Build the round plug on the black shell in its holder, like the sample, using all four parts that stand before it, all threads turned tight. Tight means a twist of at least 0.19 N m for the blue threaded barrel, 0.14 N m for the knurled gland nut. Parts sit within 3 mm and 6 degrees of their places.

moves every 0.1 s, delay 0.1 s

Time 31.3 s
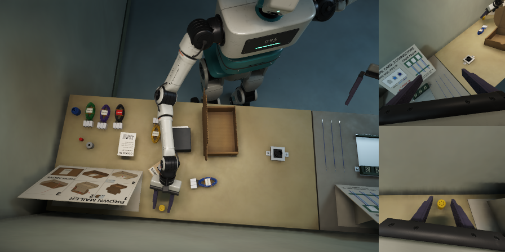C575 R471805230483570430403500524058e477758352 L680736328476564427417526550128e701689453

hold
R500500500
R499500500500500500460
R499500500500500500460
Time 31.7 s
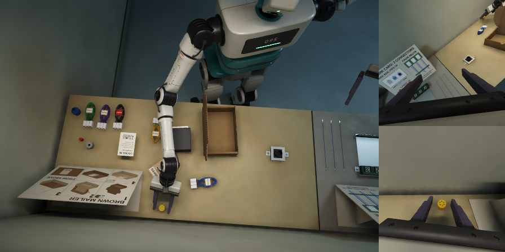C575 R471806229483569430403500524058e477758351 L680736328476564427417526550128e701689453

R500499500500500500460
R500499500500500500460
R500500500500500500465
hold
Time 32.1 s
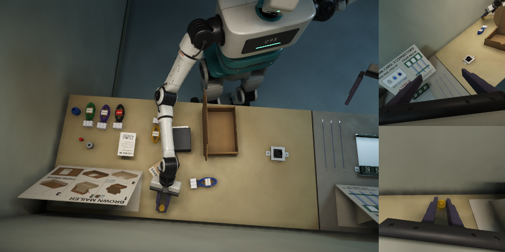C575 R471806229483569430403500524027e477757351 L680736328476564427417526550128e701689453

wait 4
R500490501
R501478501501499500500e488490499
R505464505502498501500e481484498
R510455511503498501500
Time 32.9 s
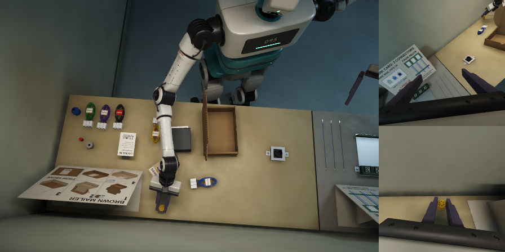C575 R471801230483570430403500523027e474756351 L680736328476564427417526550128e701689453

R515453516504498502500
R519454519505497502500
R521455521505497502500
R522456522505496502500
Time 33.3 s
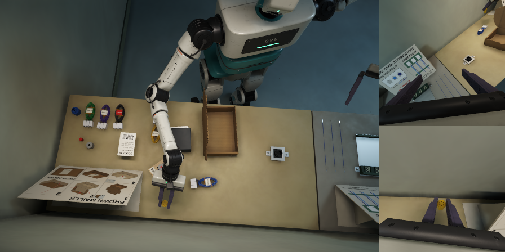C575 R477781236483573433402495520027e468750351 L680736328476564427417526550128e701689453

R524457523505496501500
R526458524504497501500e496484489
R529461525504497501500e494479488
R532464525504496501500e494475486
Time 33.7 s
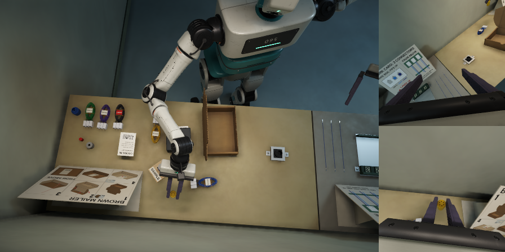C575 R488762246485576437401492514027e465744348 L680736328476564427417526550128e701689453

R536467525503497500500e495473485
R539471525502497499500e498473485
R543476524501497498500e501475485
R546481524500498497500e506477483
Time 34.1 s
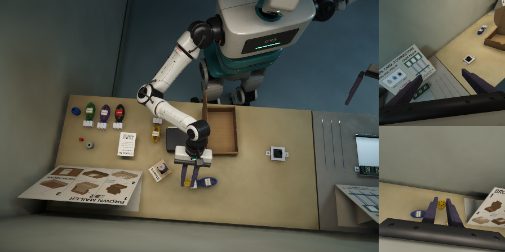C575 R503747258487578439401490509027e463733342 L680736328476564427417526550128e701689453

R548485523499499497500e510480482
R550489522499499496500e514481481
R551493522498498496500e518482481
R551496522498498496500e520482481
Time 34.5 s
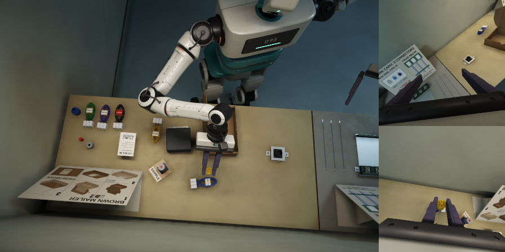C575 R524740268491577437400495508027e468723334 L680736328476564427417526550128e701689453

R549498523497499496500e523481481
R548500525497499496500e524481482
R547502528497499496500e528479482
R545504531496499497500e532478483
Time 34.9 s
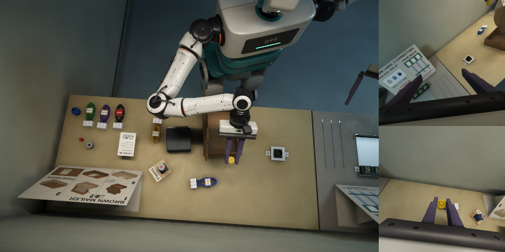C575 R549739280497574433400501506027e482713323 L680736328476564427417526550128e701689453

R542506533496499497500e536476485
R539508535496499497500e539475486
R535510538496499498500e545477489
R533512540496499499500e551475492
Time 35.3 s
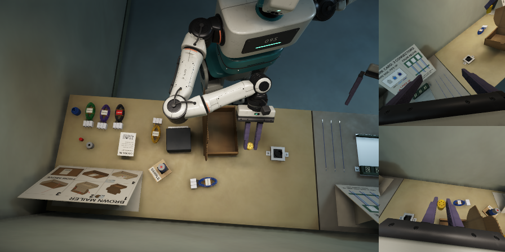C575 R565742293500570428400505505027e494705318 L680736329476564427417526550128e701689453

R531515541495499499500e557474496
R530518540495499499500e563478502
R532522535497498500500e563482508
R535527529498497501500e563484515
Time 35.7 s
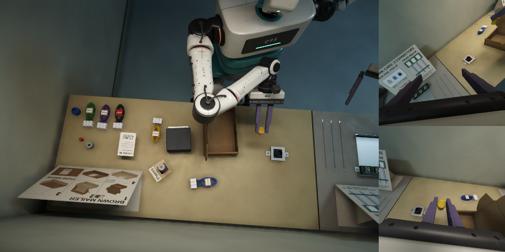C575 R579749311502563422400506502027e520694316 L680736328476564427417526550128e701689453

R536532518500496501500e551492516
R537536507502495501500e534506511
R536539495504493501500
R534540486504492502500
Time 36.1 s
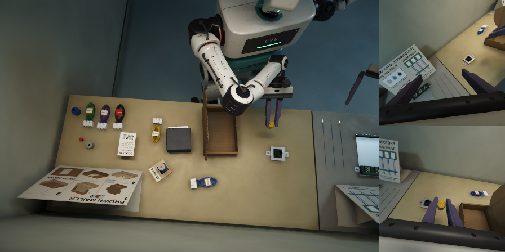C575 R595763319504562421400504497027e544692323 L680736329476564427417526550128e701689453

R531541481505492502500
R529542481505492502500
R522539486504493501500
R515533491503494501500
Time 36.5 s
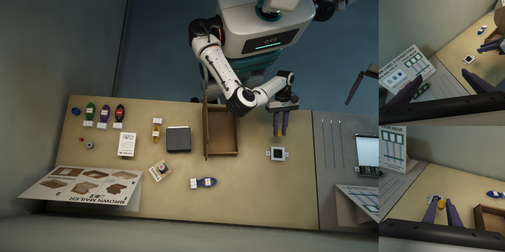C575 R609781312510567426401500487027e548701324 L680736328476564427417526550128e701689453

R508522495503496500500
R502512498502498500500
R500506500
hold
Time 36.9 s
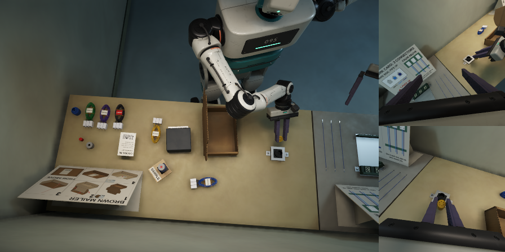C575 R613791310513569429402500481027e548707324 L680736328476564427417526550128e701689453

hold
hold
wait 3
R501500492e498497499
R502502484e496497498
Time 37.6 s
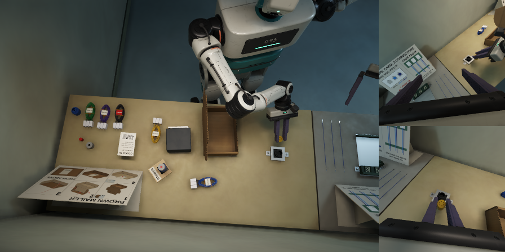C575 R613792310514570429402500481027e548707324 L680736328476564427417526550128e701689453

R503503479e496499498
R504503477e496500498
R505503476e496500498
R504504478500499499500
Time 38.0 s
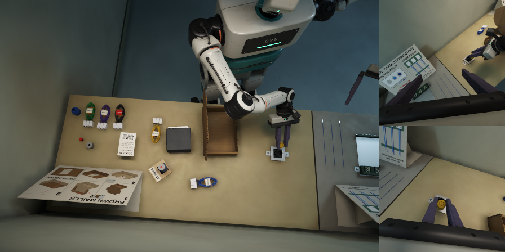C575 R614793301513570429402500481027e547706323 L680736328476564427417526550128e701689453

R502506486
R501508495
R500507499
R500506500
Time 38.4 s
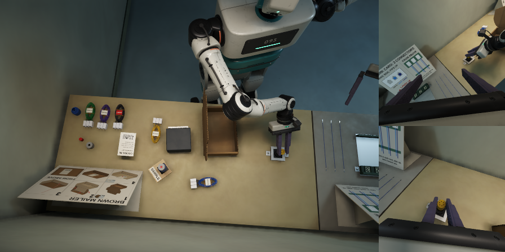C575 R616796294514570430402501481027e546708323 L680736328476564427417526550128e701690453

R500506501
R500507501
R500508500
R501509500
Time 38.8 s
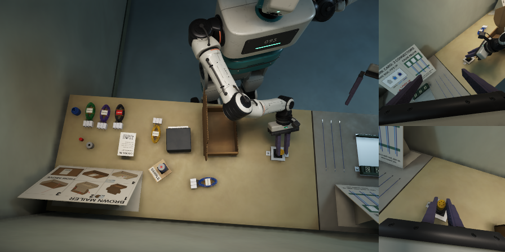C575 R615799295514569430402501481027e546710323 L680736328476564427417526550128e701690453

R500509500
R500508500
R500504500
hold
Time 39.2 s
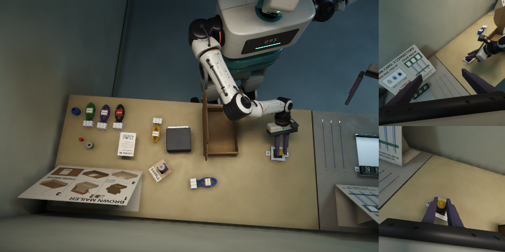C575 R616802294514570430402501481027e547713324 L680736328476564427417526550128e701690453

hold
R500500500500500500521
hold
hold
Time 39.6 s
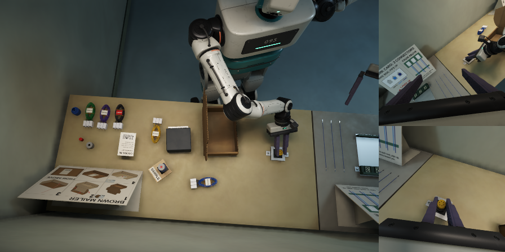C575 R616803295514569430402501481027e547713324 L680736328476564427417526550128e701690453

hold
hold
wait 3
R499490500500501500503
R496478499500502500505
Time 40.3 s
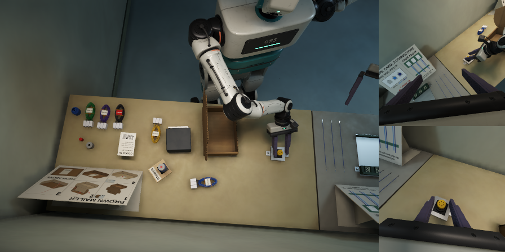C575 R616802295514570430402501481048e547713324 L680736328476564427417526550128e701690453

R485466494501504500500e486473492
R473457490501506500507e477465489 Le500497500
R462455486501507500500e465465488
R454458484501507500503e458466490
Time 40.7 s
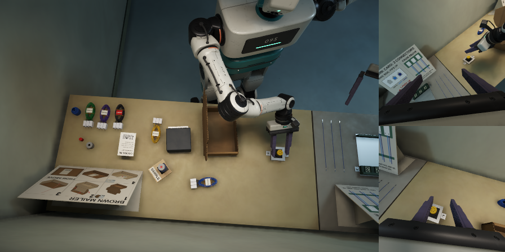C575 R607786292510570429401501487055e541702321 L680736328476564427417526550128e701689453

R450460482501507500500
R447463482501508501500
R446465481501508501500
R445466481501508500500e449475506
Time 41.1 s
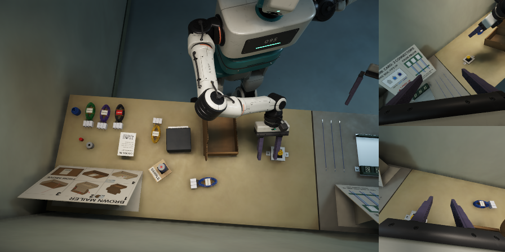C575 R585768284502571430400501498058e520689317 L680736328476564427417526550128e701689453

R443468481501509500500e449477510
R442470482501509500503e449484513
R441472483501509500500e449488517
R440475484500510500500e451491520
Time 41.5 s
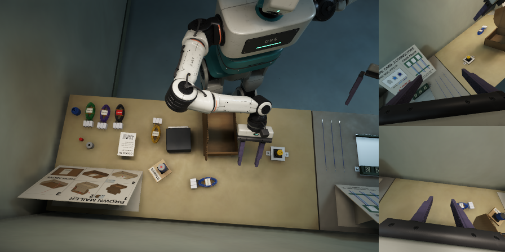C575 R560754276494572431401502510058e496679321 L680736328476564427417526550128e701689453

R438479486500511500500e452496522
R437483488501511499500e453501524
R435490490501511499500e455507526
R433496493501512499500e459512527
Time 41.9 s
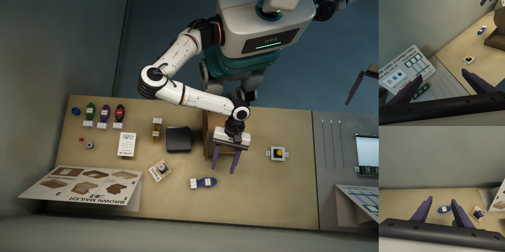C575 R532746270485573433403504526061e474678332 L680736328476564427417526550128e701689453

R433501497501513499500e462516528
R433506500501514498500e465519529
R434511505501514498500e468525530
R434512508500515499500e471528531
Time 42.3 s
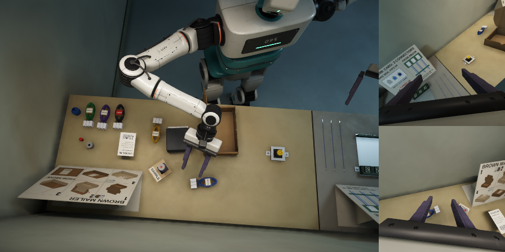C575 R502747269475575439411506545061e456685345 L680736328476564427417526550128e701689453

R435514512500515500500
R436515516500515500500
R437518519500515500500
R439519521500515501500
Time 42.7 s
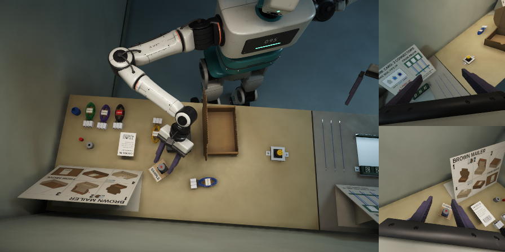C575 R473754275463576446423507563061e443697360 L680736328476564427417526550128e701689453

R441519524500515501500
R442519527500515501500
R442519531500514501500
R443519533500514501500
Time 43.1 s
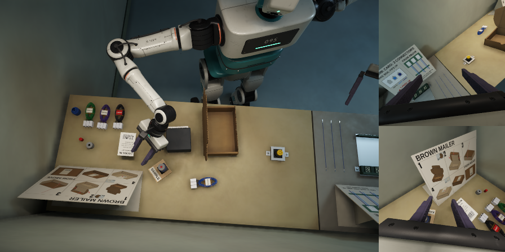C575 R446762286452576456439507579061e438708376 L680736328476564427417526550128e701689453

R445518535500514501500
R447517537500514501500
R447516539501513501500
R448516540501513501500e504511532
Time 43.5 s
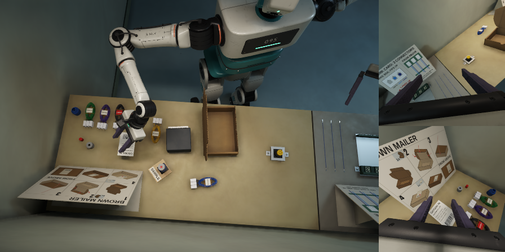C575 R422770303443575467457506590061e437715394 L680736328476564427417526550128e701689453

R450516542501513501500e506512530
R451515543502513501500e506508527
R451515544502513502500e506505525
R452515544501512502500e506504522
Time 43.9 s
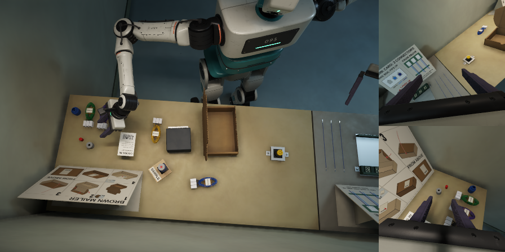C575 R399778322437575481476504597061e439719408 L680736328476564427417526550128e701689453

R452515544501512502500e505503517
R451515543502513503500e504503511
R451517541502513504500e502503504
R453520537501512504500
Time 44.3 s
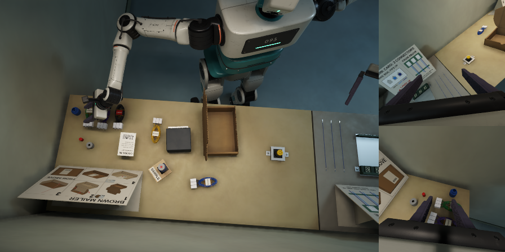C575 R377785341432573496495501600061e441721415 L680736328476564427417526550128e701689453

R461520526500510503500e496495491
R471517514500507503500e494492485
R482511505501505502500e496498485
R492507500
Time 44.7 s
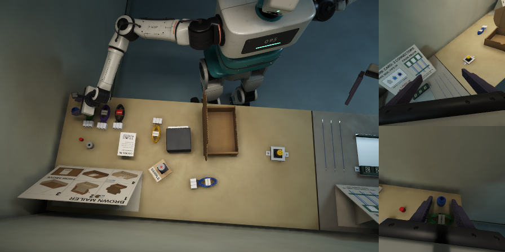C575 R361793352429570506509500600061e440720412 L680736328476564427417526550128e701689453

R498503499500501501500
hold
hold
hold
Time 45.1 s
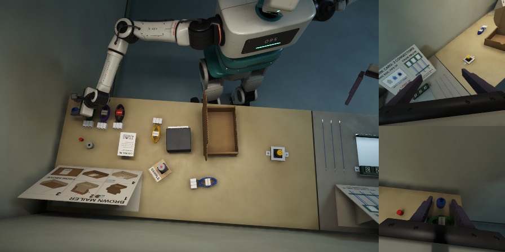C575 R360794351428569507510500599061e439720409 L680736328476564427417526550128e701689453

R497507500
R494514501
R491520500
R489524501
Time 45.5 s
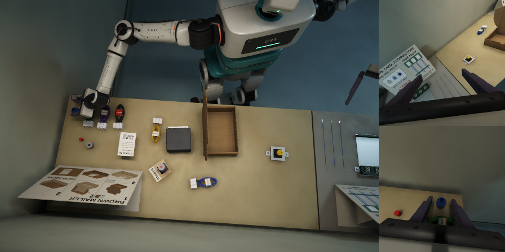C575 R358798352428569508510500599061e439721408 L680736328476564427417526550128e701689453

R490524501
R491521501e502510490
R493515500e503512493
R495511500e503511496
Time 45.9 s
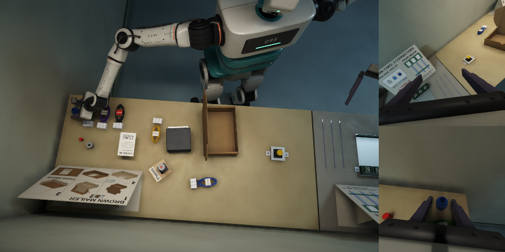C575 R353808352428569508510500599061e439725402 L680736328476564427417526550128e701689453

R498507501
hold
hold
R500499500500500499460
